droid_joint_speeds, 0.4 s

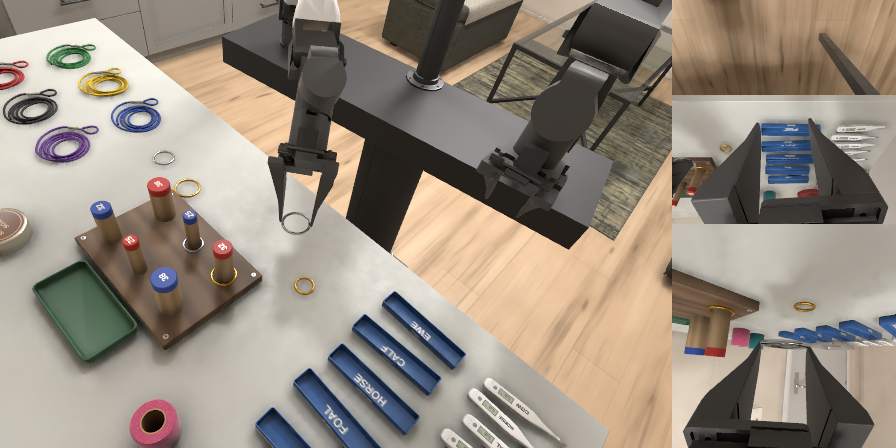R joints 41 34 104 -11 99 6, 485 42 79, 70 40 -59, -50 86 -1, 45. L joints 2 -6 117 55 89 -1, 316 291 162, 23 -2 -97, 4 100 -1, 48. Camera 853 284 574, -60 -28 -75, -56 81 14

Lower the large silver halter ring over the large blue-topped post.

[-0.25, 0.13, -0.77, 0.51, 0.12, 0.07, 0.54, 0.00, 0.00, 0.00, 0.00, 0.00, 0.00, 0.36]
